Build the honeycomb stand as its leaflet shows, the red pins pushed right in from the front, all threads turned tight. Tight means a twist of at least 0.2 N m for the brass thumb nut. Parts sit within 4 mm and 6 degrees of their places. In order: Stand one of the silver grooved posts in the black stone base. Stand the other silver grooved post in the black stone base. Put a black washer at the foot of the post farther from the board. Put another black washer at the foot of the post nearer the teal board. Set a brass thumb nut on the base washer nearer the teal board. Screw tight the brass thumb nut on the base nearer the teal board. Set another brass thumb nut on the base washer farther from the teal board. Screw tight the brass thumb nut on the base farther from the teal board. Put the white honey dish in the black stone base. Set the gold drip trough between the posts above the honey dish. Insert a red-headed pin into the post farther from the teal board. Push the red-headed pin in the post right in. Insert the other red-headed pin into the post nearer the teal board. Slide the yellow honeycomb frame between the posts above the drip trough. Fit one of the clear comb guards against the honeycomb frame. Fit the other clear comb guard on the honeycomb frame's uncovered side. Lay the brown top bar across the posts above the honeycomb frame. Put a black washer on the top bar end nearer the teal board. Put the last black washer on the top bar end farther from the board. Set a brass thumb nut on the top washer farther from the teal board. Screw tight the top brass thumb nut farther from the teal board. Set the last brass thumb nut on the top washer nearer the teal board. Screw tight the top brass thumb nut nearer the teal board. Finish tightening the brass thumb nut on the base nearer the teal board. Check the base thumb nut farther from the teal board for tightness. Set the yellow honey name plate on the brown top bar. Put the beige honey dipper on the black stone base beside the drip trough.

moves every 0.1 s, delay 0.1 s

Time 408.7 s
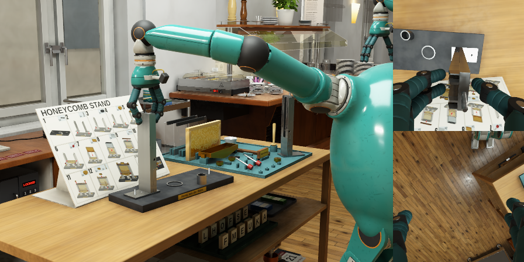C512 R685530769499600500409499458126t500425646i512574647m488574647e743499731 L466565600501600499432500426035t500527645i512475646m488475646e537518583

L500464500500504501500
L502460503500510503500
L513469517498520505500e511485497
L525483532497529507500e522483486
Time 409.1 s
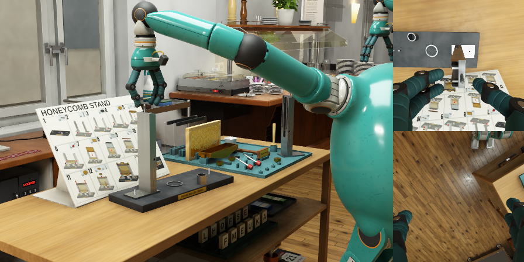C512 R685530769499600500409499458126t500425646i512574647m488574647e743499731 L466550601498600499427498431040t500529645i512472646m488472646e536517586

L532493541496531507500e522489482
L534498544497531507500e517496484
L533500544498531506500e512499487
L533502544497531506500e506502493
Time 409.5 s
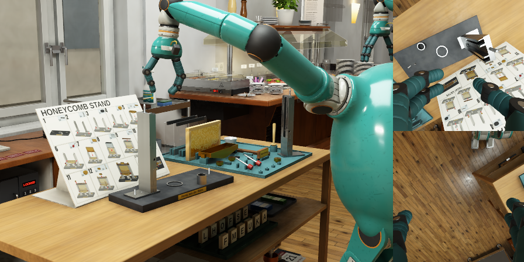C512 R685530769499600500409499458126t500425646i512574647m488574647e743499731 L480545620485599497404485476040t500529645i512472646m488472646e546511578

L533500544497531505500
L533501544498531504500
L532500544498530503500
L532501543497530502500
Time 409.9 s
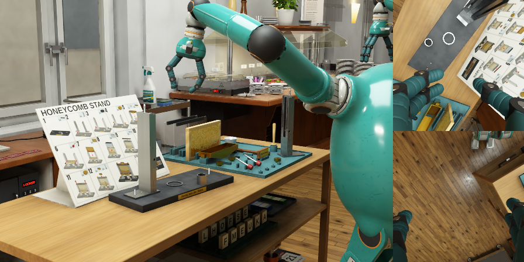C512 R685530769499600500409499458126t500425646i512574647m488574647e743499731 L494546639477597502405477524040t500529645i512472646m488472646e545512579

L531501543497530502500
L531500544497530502500e477509520
L532500544497531502500e474511525
L532500544497531502500e473511531
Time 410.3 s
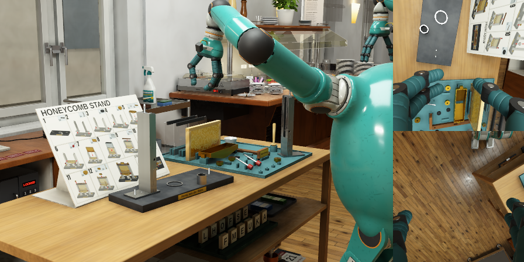C512 R685530769499600500409499458126t500425646i512574647m488574647e743499731 L506546657476597507423477560040t500529645i512472646m488472646e539514584

L531500543497530501500
L531500543497530501500
L532500543497530501500
L535501541497531501500e479514551
